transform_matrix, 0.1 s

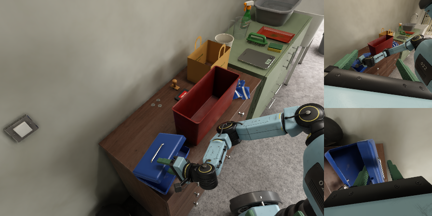R 593 -209 150, 75 -51 -43, 34 -26 90, 52. L 352 97 463, 4 -97 -24, -95 4 -30, 110. Camera 560 197 971, 1 -66 -75, -99 8 -9
right matrix: 0.571 0.342 0.746 0.593 0.821 -0.257 -0.510 -0.209 0.018 0.904 -0.427 0.150; gripper: 0.052
left matrix: -0.305 -0.952 0.038 0.352 -0.241 0.038 -0.970 0.097 0.922 -0.305 -0.241 0.463; gripper: 0.110

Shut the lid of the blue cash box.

right matrix: 0.583 0.222 0.782 0.581 0.812 -0.177 -0.556 -0.200 0.015 0.959 -0.283 0.124
left matrix: -0.305 -0.952 0.039 0.352 -0.241 0.038 -0.970 0.097 0.922 -0.305 -0.241 0.463
